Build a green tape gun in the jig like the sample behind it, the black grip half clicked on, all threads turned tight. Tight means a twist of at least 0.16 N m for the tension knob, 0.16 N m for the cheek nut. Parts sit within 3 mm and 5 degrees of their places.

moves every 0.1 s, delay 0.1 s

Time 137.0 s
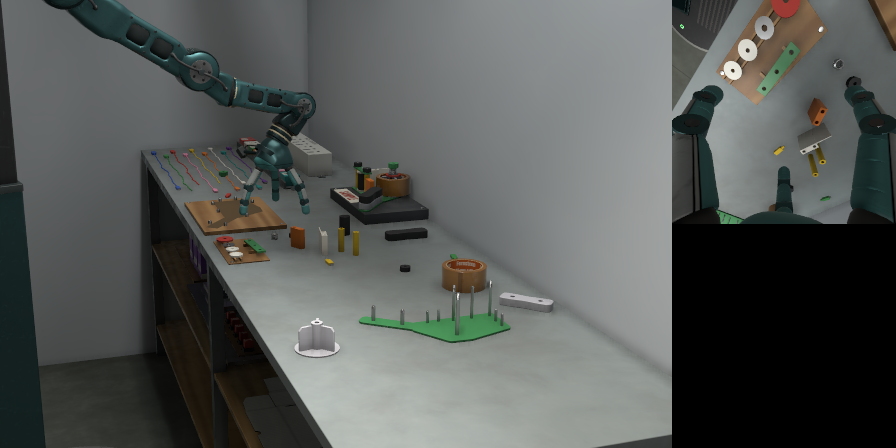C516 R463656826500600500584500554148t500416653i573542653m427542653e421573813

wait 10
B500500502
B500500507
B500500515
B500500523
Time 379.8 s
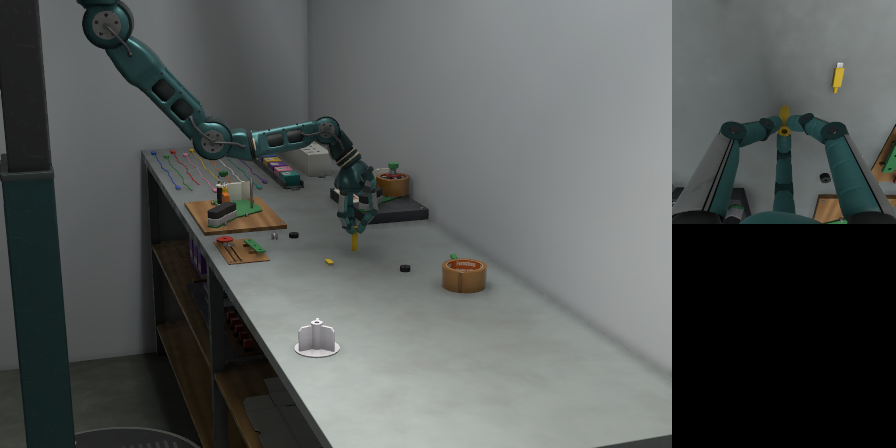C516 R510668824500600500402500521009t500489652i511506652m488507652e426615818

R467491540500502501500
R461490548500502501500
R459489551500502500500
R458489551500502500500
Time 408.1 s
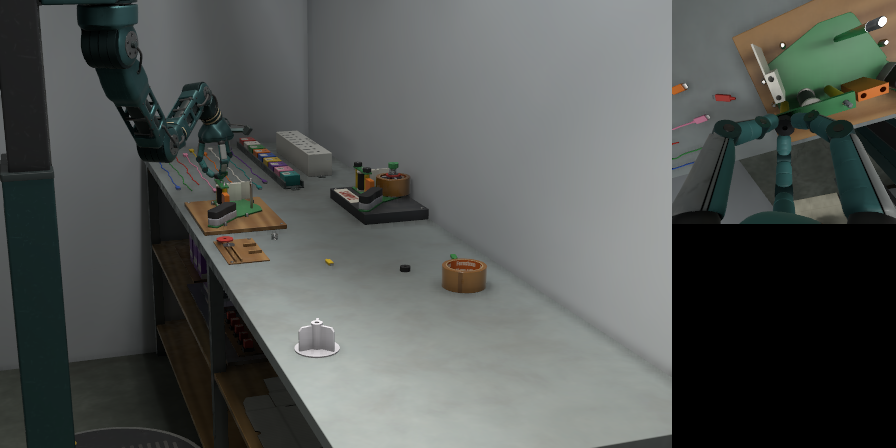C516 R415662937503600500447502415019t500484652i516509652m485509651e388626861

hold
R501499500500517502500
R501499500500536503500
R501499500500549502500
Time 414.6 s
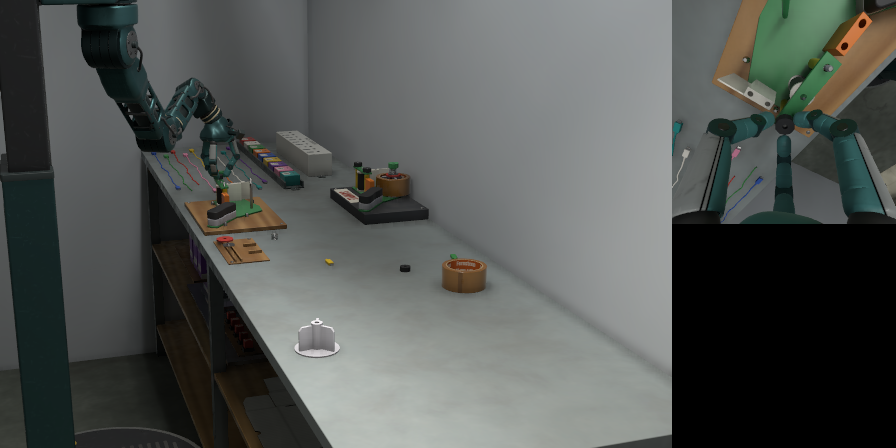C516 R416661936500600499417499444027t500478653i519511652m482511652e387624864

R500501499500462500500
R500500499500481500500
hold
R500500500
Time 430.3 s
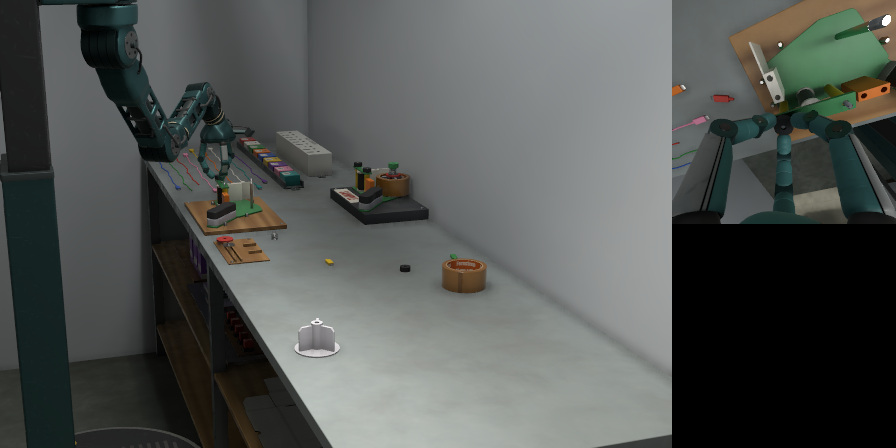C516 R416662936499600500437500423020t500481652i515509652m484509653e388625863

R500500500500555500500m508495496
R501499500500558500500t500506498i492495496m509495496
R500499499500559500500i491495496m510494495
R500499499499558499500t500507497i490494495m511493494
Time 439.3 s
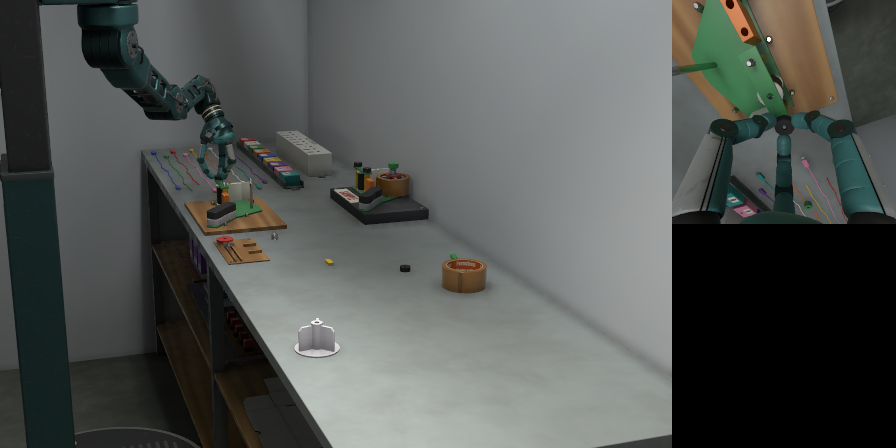C516 R416662936499600500410499544024t500480652i517510652m482510653e388607879

R500500500500442500500
R501499500501442500500
R501500500501442500500i501500500m499501500
R500500500500442499500t500499500
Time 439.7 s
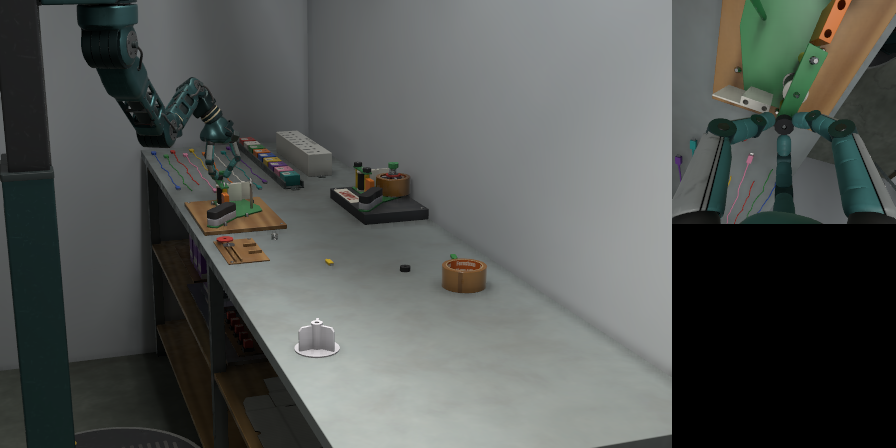C516 R416662936499600500407499463025t500479652i518510652m482510653e387621867

R500500500500445499500
R500500499501453500500
R501500499501471500500i501500500
hold
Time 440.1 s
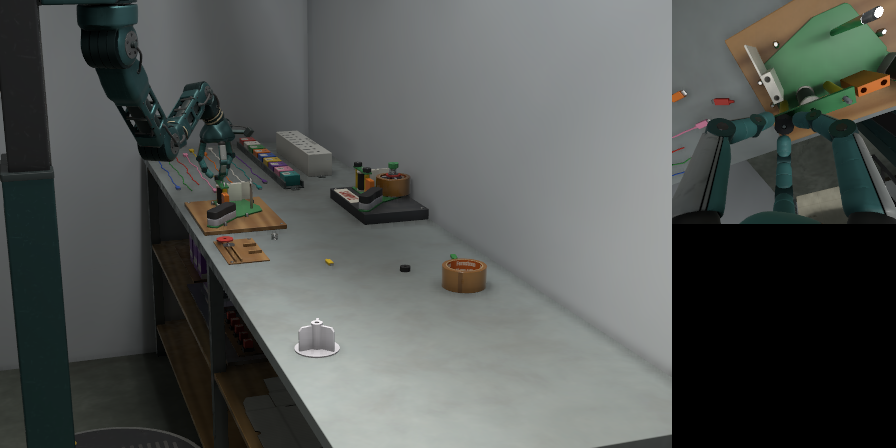C516 R416662936500600500448500415027t500478652i518511652m481511653e389626861

hold
hold
R499501500t500504501i496498501m505497500
hold
Rt500505500i496498500m505497500
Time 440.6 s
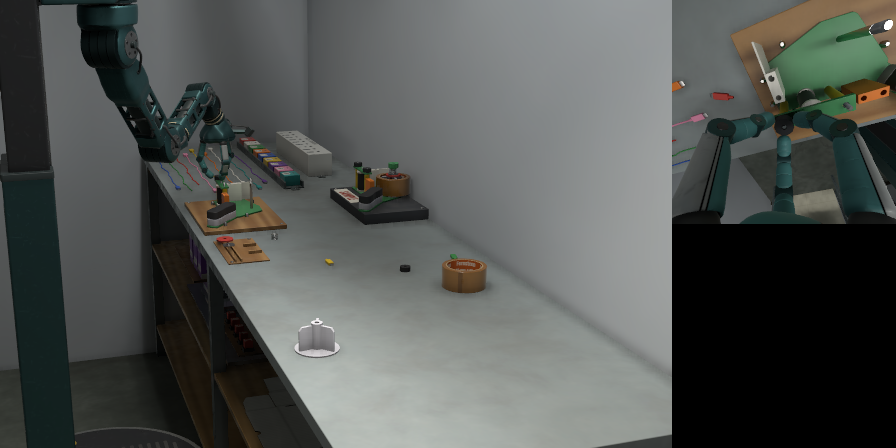C516 R416662936500600500449500414023t500480653i517510653m483510653e389626861

R500500500500503500500t500502499m502499499
R500500500500517500500t500505498i494496497m506496497
R501500500499534500500t500508496i490494494m510494494
R501500500499547500500t500510495i488493493m512493493
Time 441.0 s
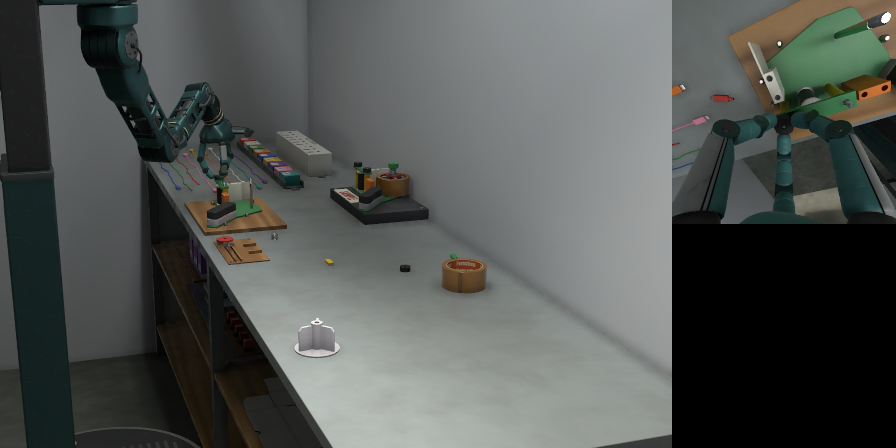C516 R416662936500600500436500423020t500481653i516509653m484509653e388625863

R500500500500555500500t500506497i492495496m509495496
R500499499500558500500t500507497i491495496m509495496
R500499499500559500500t500508497i490494495m510494495
R500499499500559500500t500509496i489494494m512493494
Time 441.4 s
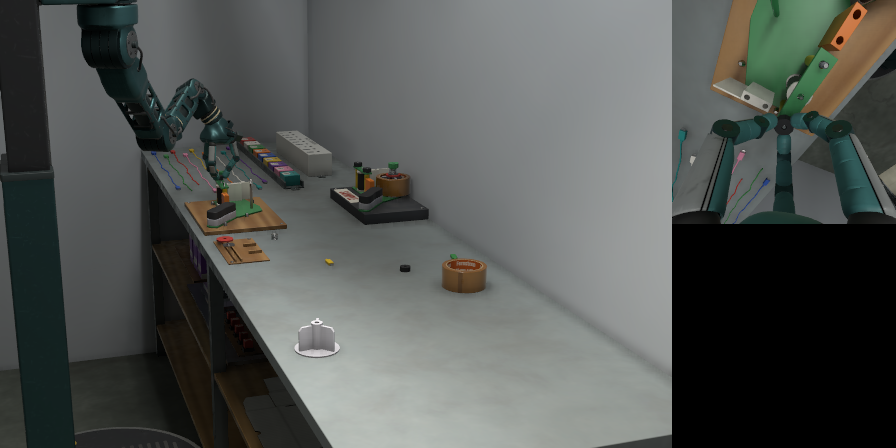C516 R416662936499600500400499491019t500482652i515509652m484509653e386616872

R500499499499557499500
R500499499499548499500
R499500500500539500500
R499500501500531500500t500507497i490494495m510494495
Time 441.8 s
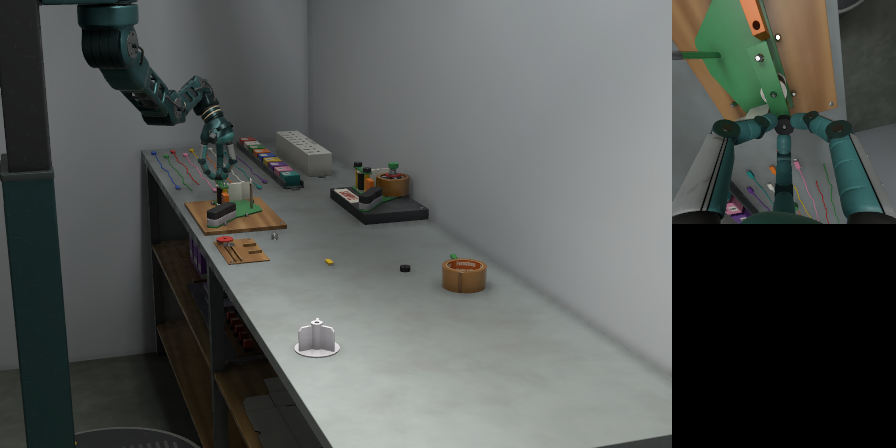C516 R416662936500600500421500562019t500482652i516509652m485509653e389600883

R499500500500518500500t500506498i492496497m508495496
R499500500500507500500
Ri492495496
hold
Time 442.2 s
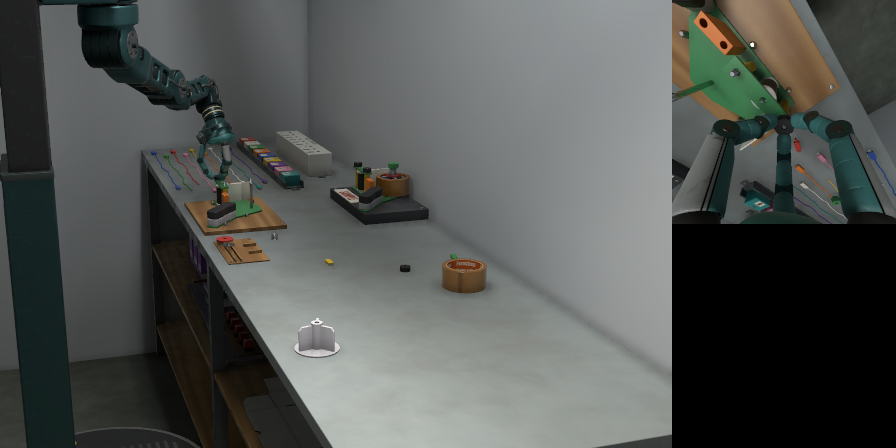C516 R416662936500600500438500578020t500482653i516509653m485509653e391593886

Rt500505498i494497497m506497497
R500500498t500501499i498499499m502499499
R500499498500496501500t500499500i501500500m499500500
R500499498500481501500t500498500i501501500
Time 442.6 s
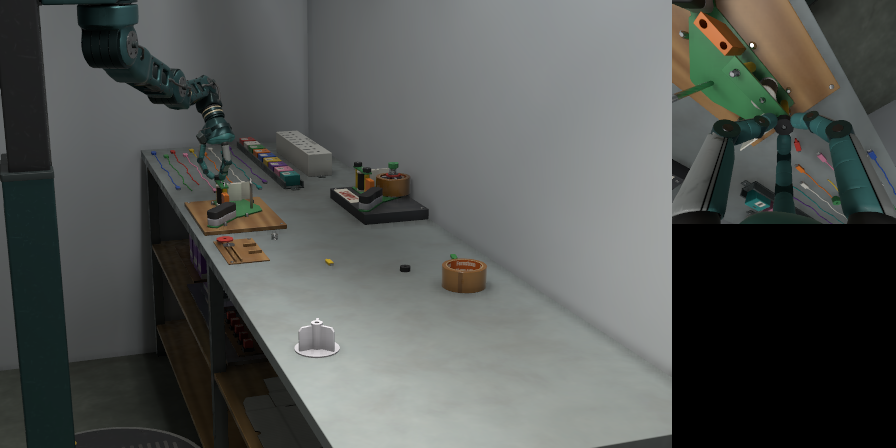C516 R416662936500600500437500578021t500481653i516509653m484509653e391595885

R500499499500464500500t500498500i502501500m499501500
R500500499500451500500t500497500i502501500m498501500
R501500500500445500500i502501500
R501500500500442499500
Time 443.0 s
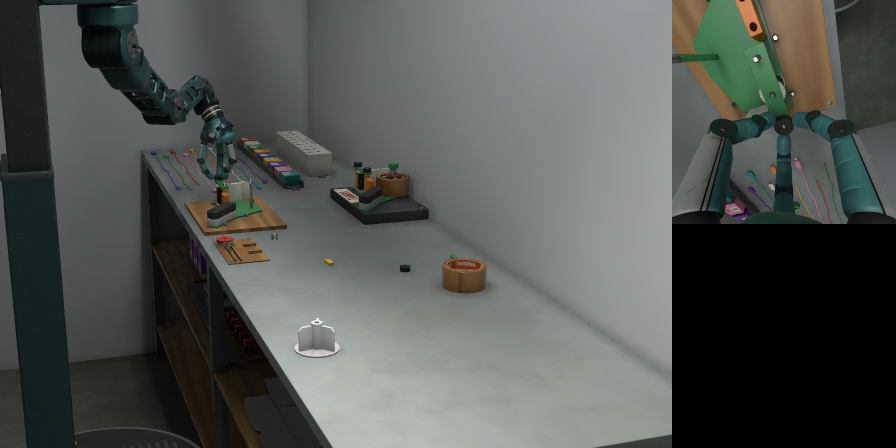C516 R416662936499600500406499533026t500478653i518511653m482510653e387612876

R501499501501441499500
R500500500501441500500
R500500500500442500500
R500500499500446500500
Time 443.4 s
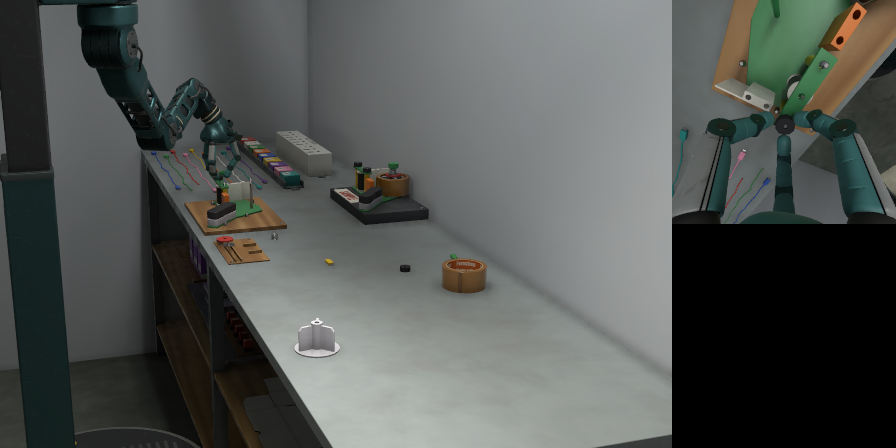C516 R416662936499600500413499452028t500477653i519511653m481511653e387623865

R500500499501454500500
R500500499501472500500
hold
hold
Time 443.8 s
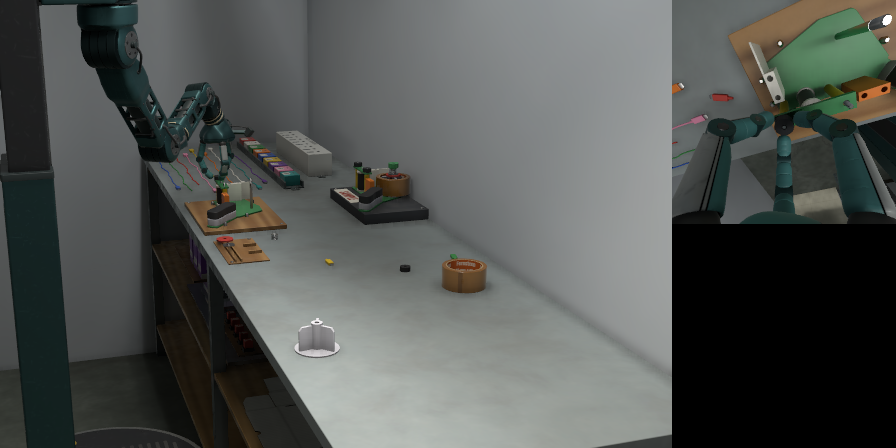C516 R416662936500600500450500413028t500477653i519511653m481511653e389626861

Rt500501500i499499500m502499500
Rt500506500i495497500m506497500
R500501500
Rt500506499i495497499m506497499
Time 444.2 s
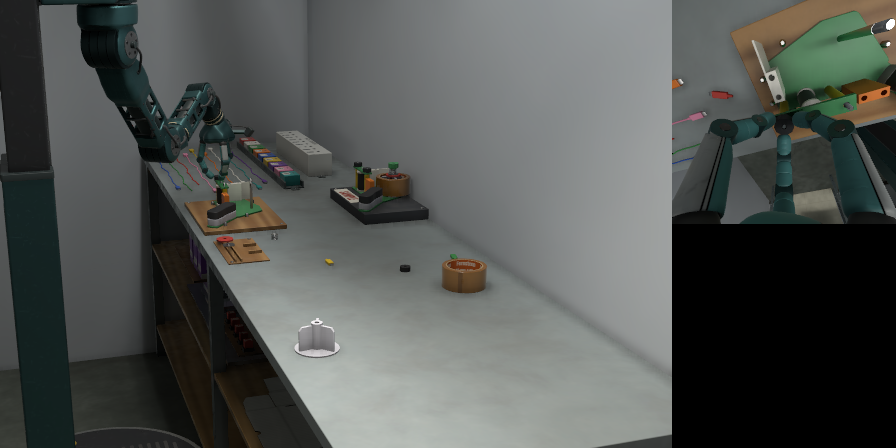C516 R416662936500600500450500413021t500481653i517510653m484509654e389626861

R500500500500503500500t500503499i496498498m504498498
R501500500500517500500t500506497i492495495m508495495
R501500501499534500500t500509496i488493494m512493493
R501500501499548500500t500509495i488493494m513493493
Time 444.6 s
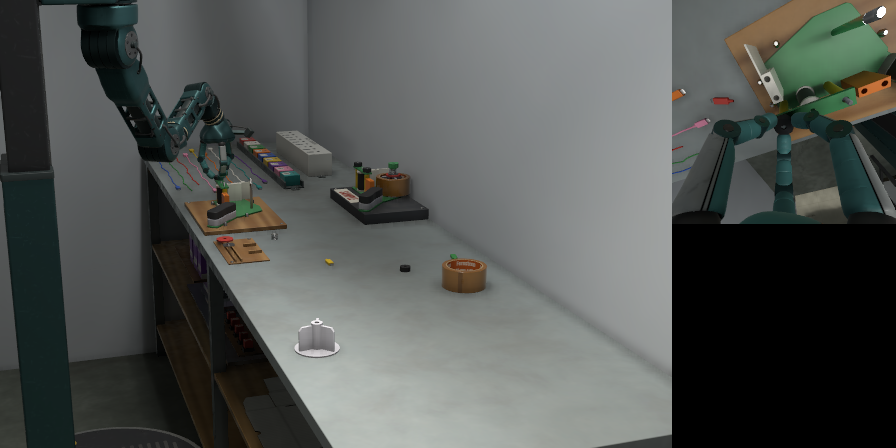C516 R416662936499600500431499428019t500482653i516509653m485509653e388625863

R500500500500555499500
R500499499500558499500t500509496
R500499499500558500500
R501499499500559500500
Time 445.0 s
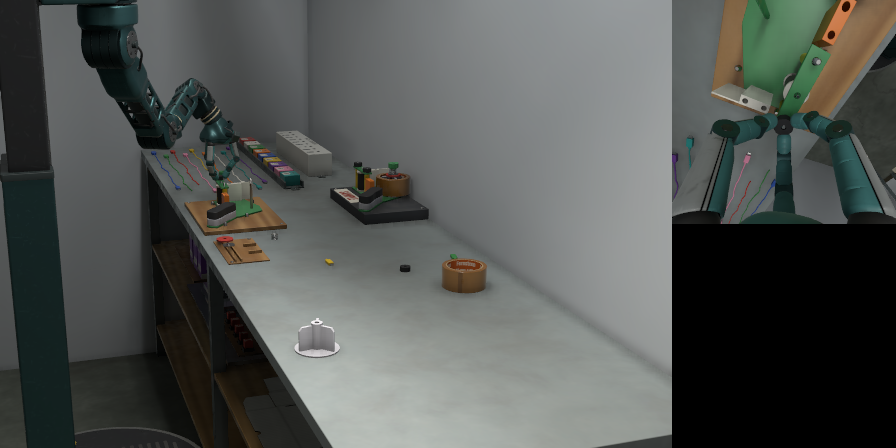C516 R416662936499600500400499501019t500482652i516509652m485509653e386616872

R500499499500557500500
R501499499499549500500
R500500500499540500500
R500500500499532500500
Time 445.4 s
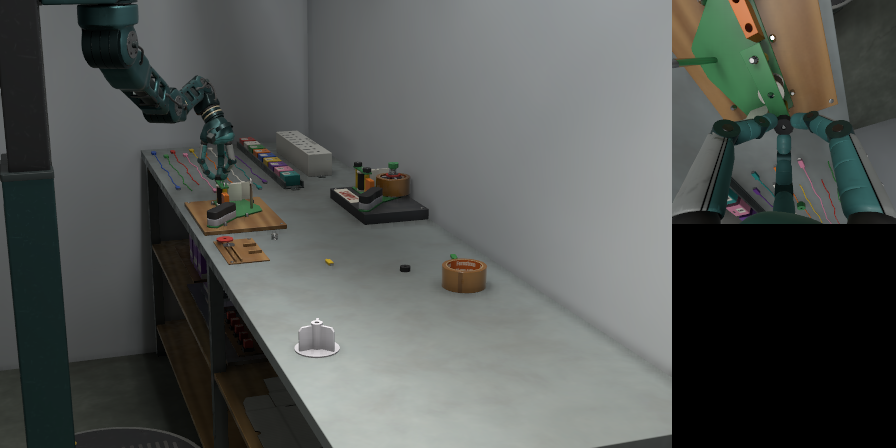C516 R416662936500600500425500566019t500482652i516509652m485509653e389600883

R500500500500518500500
R500500500500506500500
R499500500
hold
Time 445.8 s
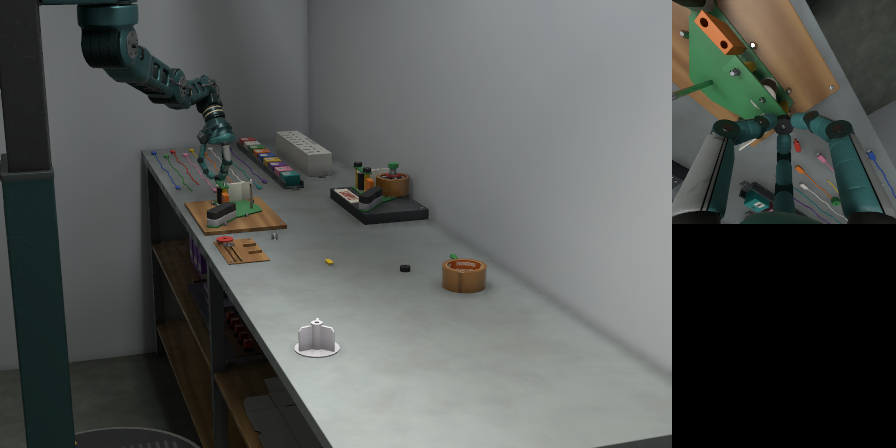C516 R416662936500600500437500577019t500482652i516509652m485509653e391593886

Rt500506497i493496496m508495496
R500500499t500501499i498499499m502499499
R500499498500495500500t500499500i501500500m499500500
R500499498500480500500t500499500i501501500m499501500
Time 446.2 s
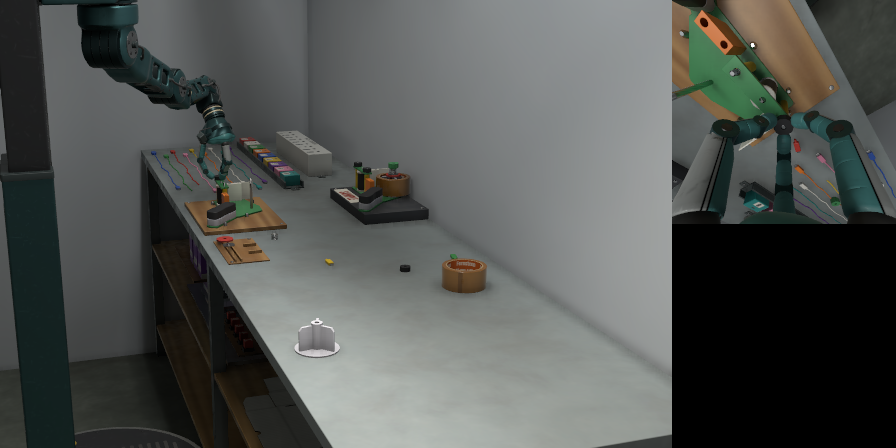C516 R416662936500600500435500576022t500481652i517510653m484509653e391595885

R501499499501463500500t500498500i502501500m499501500
R501500499501451500500t500497500i502501500m498501500
R500500500500444500500
R500499500500441499500t500499500
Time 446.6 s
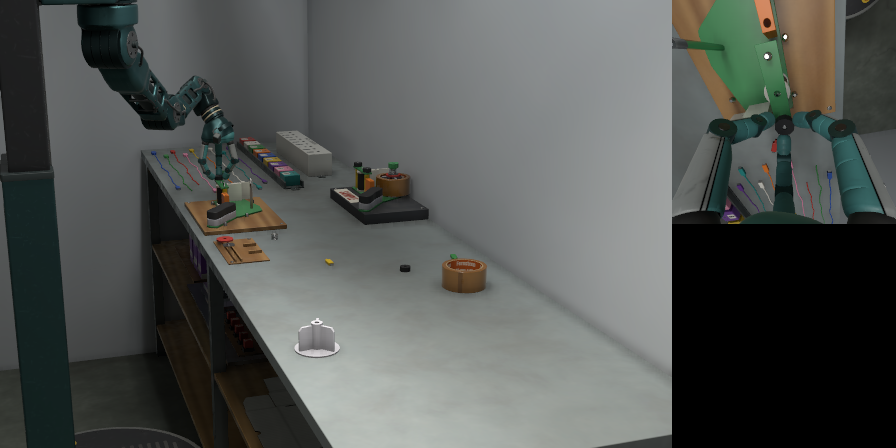C516 R416662936499600500402499521027t500478653i519511653m482511653e387612875

R500499501500441499500m498501500
R500500500500442500500
R500500500500443500500
R500500499501447500500m500500499
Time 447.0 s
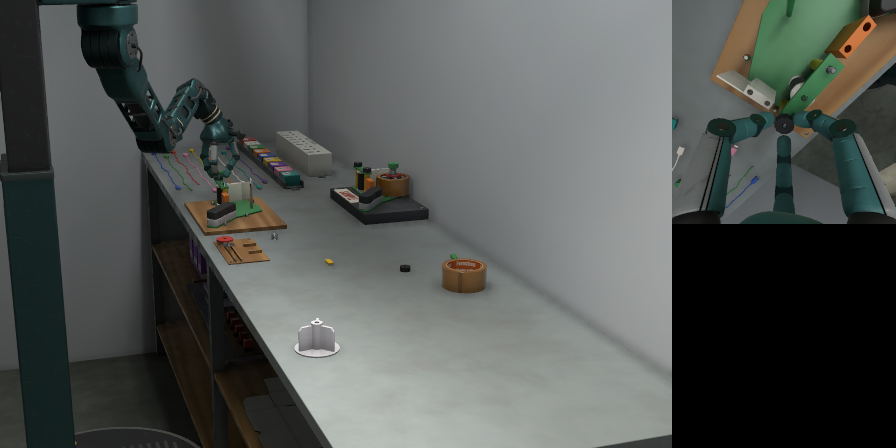C516 R416662936499600499419499441028t500478653i519511653m480511653e387623865

R500500499501456500500
R500500499501475500500
hold
R500500500500499500500
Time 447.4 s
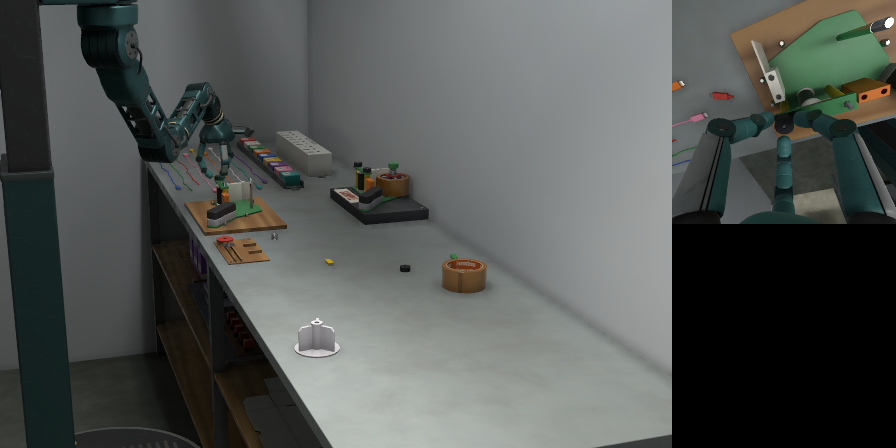C516 R416662936500600500450500414028t500478653i519511653m481511652e389626861

hold
hold
R500501499t500504500i496498500m503498500
Rt500505500i495497500m504498500
Rt500505500i495497500m504498500
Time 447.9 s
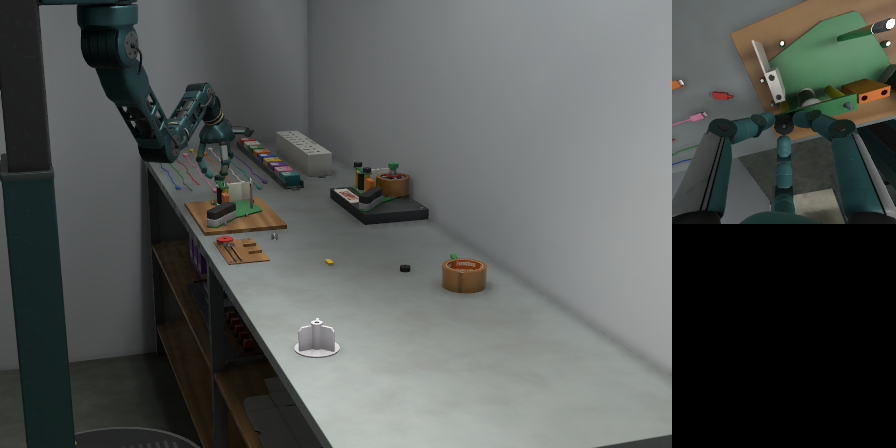C516 R416662936500600500450500414023t500480653i517510653m483510652e389626861

R500500500500503500500t500500499i499499499m504498500
R500500500499517500500t500503499i497498499m501499500
R501500500499534500500t500506497i493496496m505497497
R501499501500547500500t500510496i489493494m509495495
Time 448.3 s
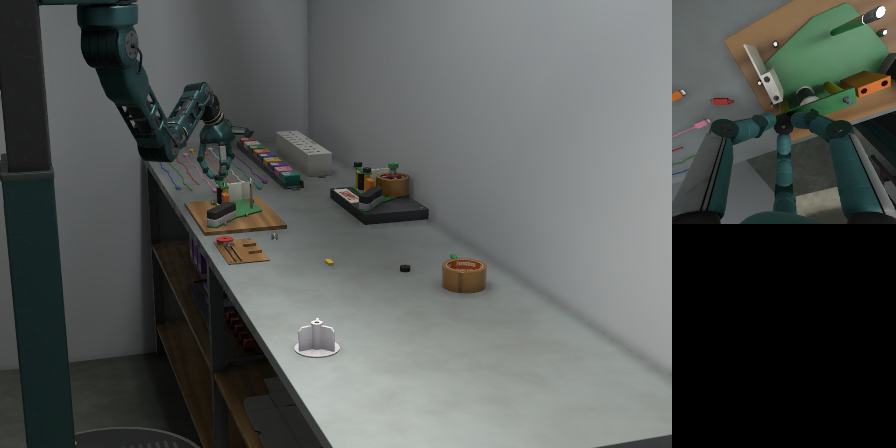C516 R416662936499600500430499428021t500481653i516509653m484509653e388625863

R500499500500554500500
R500499500500558500500i489493495m510494495
R500499500500559499500t500509496i488493494m511494494
R500499499500558499500
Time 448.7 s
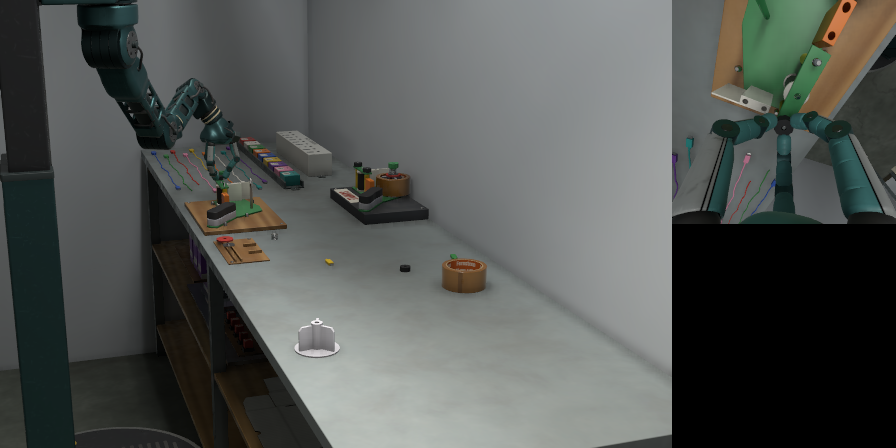C516 R416662936499600500400499501019t500482652i515509653m484509652e386616872

R500499499500557500500
R500499500500549500500
R500499501499541500500
R499500501499531500500
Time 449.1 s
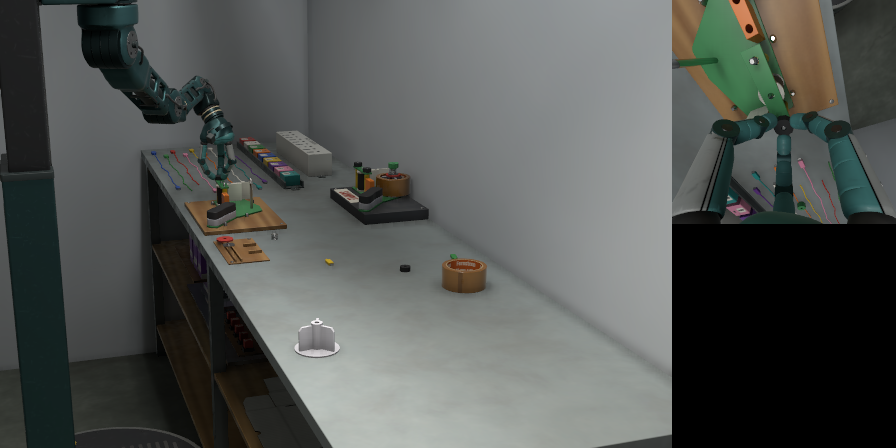C516 R416662936500600500425500566019t500482652i515509652m484509652e389600883

R499499500500517500500
R500500500
hold
hold
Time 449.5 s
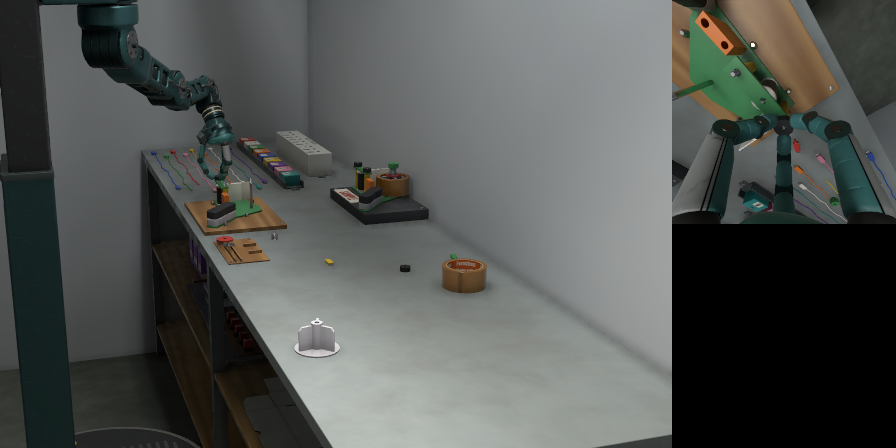C516 R416662936500600500436500577019t500482652i515509652m484509652e391594886

hold
R500499499t500506498i493496497m507496497
R500499498500498500500t500501500i499499500m501499500
R500499498500483500500t500499500i501500500m499500500
R500500498500467500500t500499500i501501500m499501500
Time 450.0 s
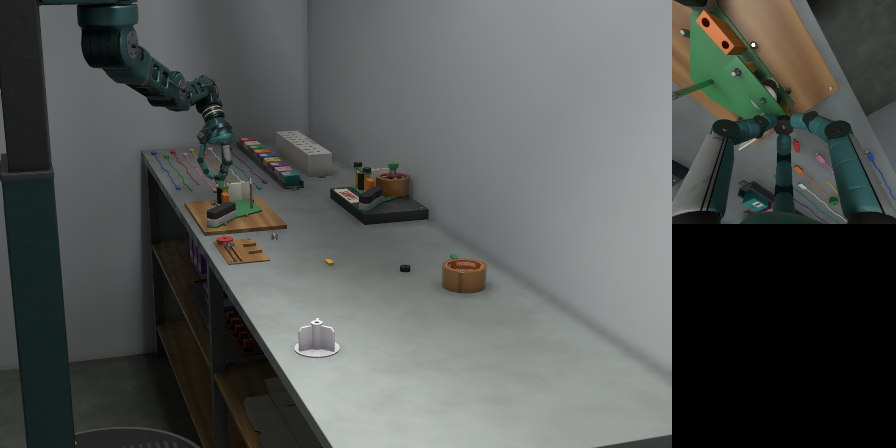C516 R416662936500600500433500575021t500481653i516509653m484509653e390598884

R500500499500453500500t500498499i501501499m498501499
R500499500500446500500i502501499
R500499500500443500500
R501500501500442500500
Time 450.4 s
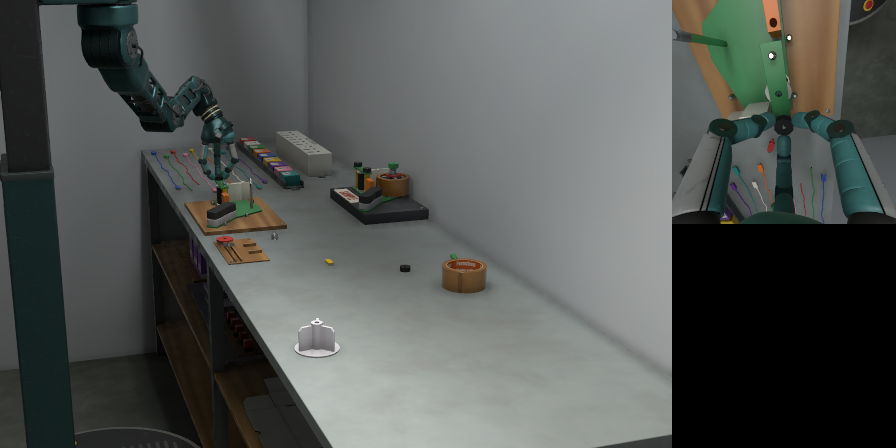C516 R416662936499600500401499515025t500479652i518510652m482511652e386615873

R501500500500442500500i502501500
R500500500501443500500t500499500
R500500499501447500500
R500500499501454499500
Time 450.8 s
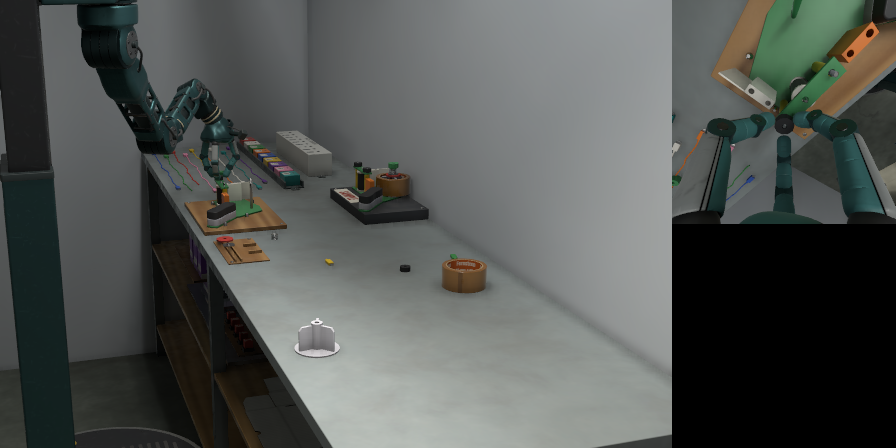C516 R416662936499600500422499437027t500478652i519511652m481511652e388624863

R500500499501471499500m499500500
R500500499500489500500
R500500500m499500501
hold
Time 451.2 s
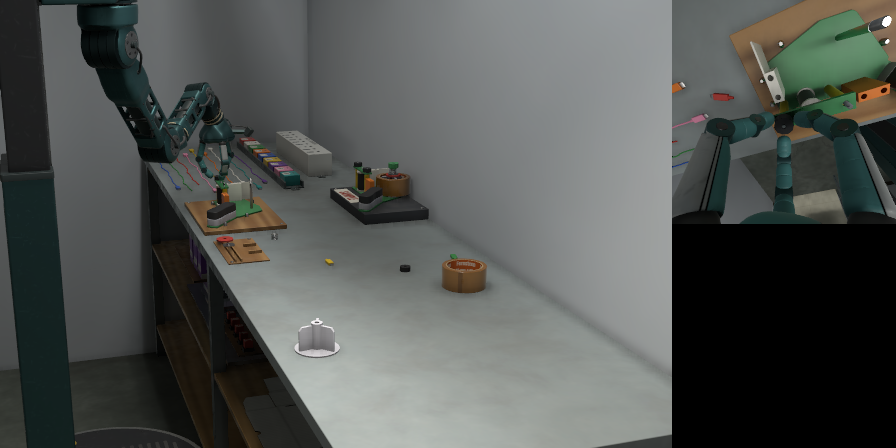C516 R416662936500600500448500415028t500478652i520511652m481511652e389626861

Rt500502500i498499500m501499500
Rt500504500i496498500m504497500
R500501500
Rt500504500i496498500m504498500
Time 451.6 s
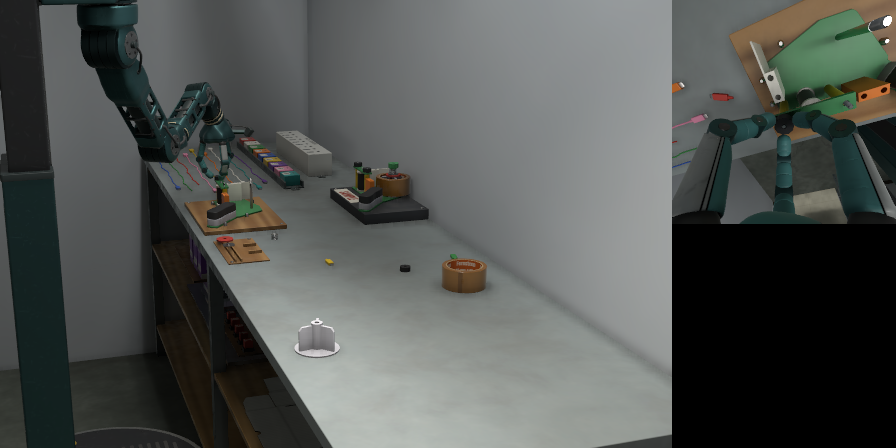C516 R416662936500600500448500415022t500481652i517510652m483510653e389626861

R500500500500503500500t500499500i498499500m501500500
R501500500500517500500t500502499i496498498m504497498
R501500500500533500500t500506497i492495495m509495495
R501500501500546500500t500509496i489494494m511493494
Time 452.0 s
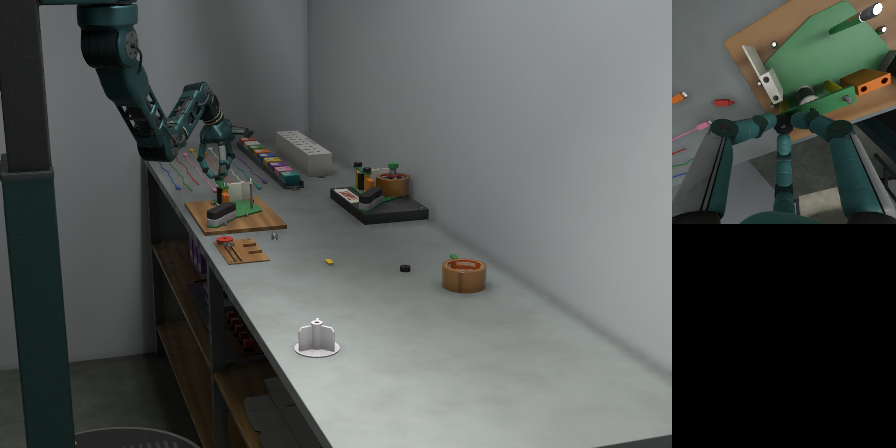C516 R416662936500600500429500430020t500481652i515509652m484509652e388625863

R500500500499554500500
R500499499499557500500i491495496
R500499499500558500500t500507497
R500499499500558499500
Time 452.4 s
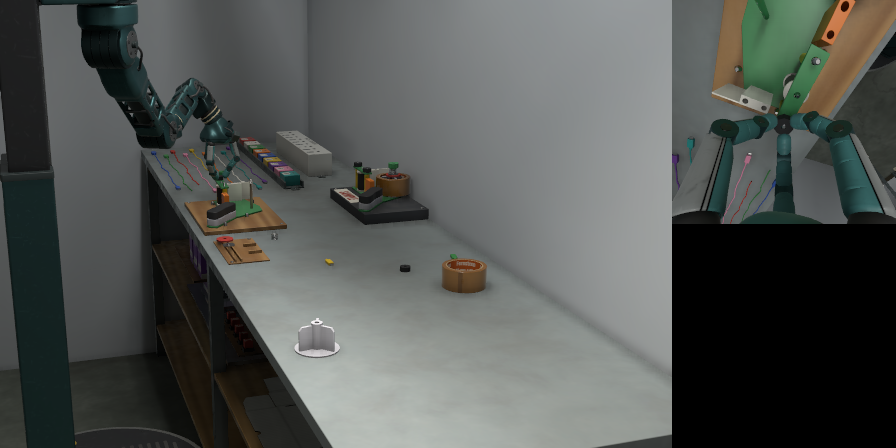C516 R416662936499600500400499502019t500482651i515509652m485509652e386616872

R500499499500556499500
R500500499500548500500
R500500500500540501500
R499500501499531500500
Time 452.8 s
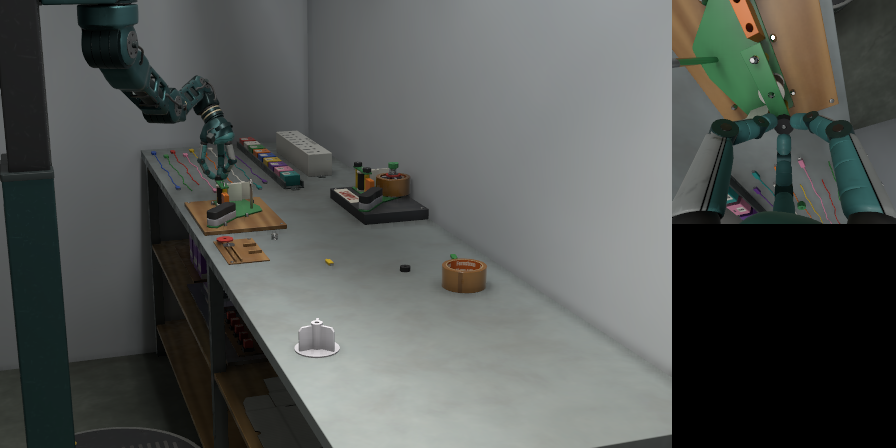C516 R416662936500600500425500566019t500482652i515509652m485509652e389600883

R499500500499517500500
hold
hold
R500500499t500506498i492495496m508495496
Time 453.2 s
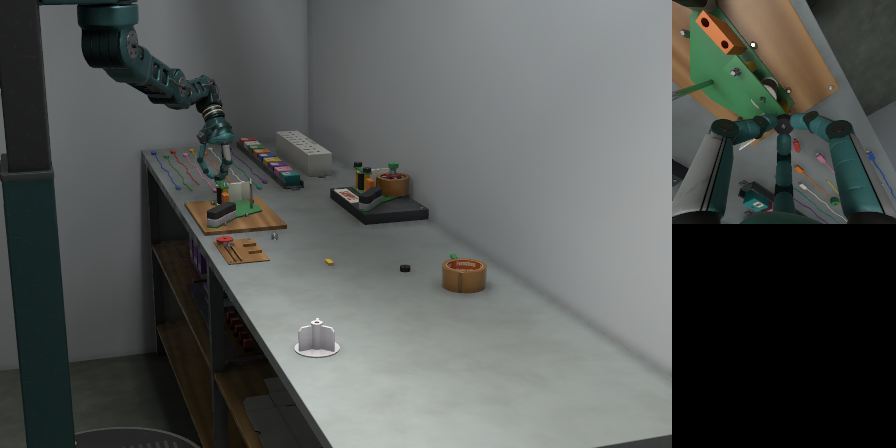C516 R416662936500600500436500577019t500482652i515509652m485509652e391593886

R500500498501497500500t500503499i497498498m503498498
R500499498500483500500t500499500i501500500m499500500
R501499499500466500500
R501500499500453500500t500498500i501501500m499501500
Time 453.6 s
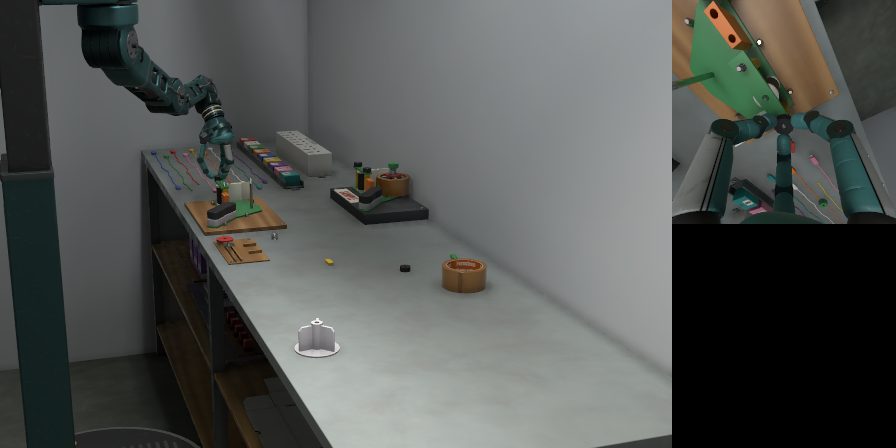C516 R416662936500600500419500559022t500481652i517510652m483510652e389603882

R501500499500446500500
R500500500500442500500
R500500501500441500500
R500500500501442500500i501501500m499500500
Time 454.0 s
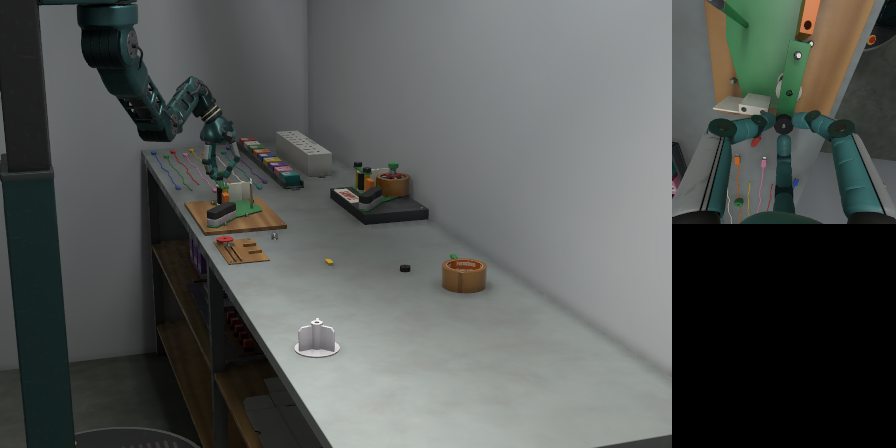C516 R416662936499600499402499483024t500479652i517510652m482510652e386618870

R500500500501443500500
R500500499501446499500i501501500
R500500499501453499500
R501500499500471500500t500499500
